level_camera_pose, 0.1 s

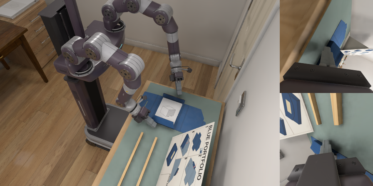R 54 978 547, 72 62 -33, -56 79 25, 0. L 218 966 758, 11 61 -78, 9 -79 -61, 0. Base. Camera 1012, -2 79 62, 100 2 0
R513744387572562467444579525000 L554742440511561422509421439000 B500500500

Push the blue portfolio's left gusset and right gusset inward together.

R513745387 L564742433507561421506421439000
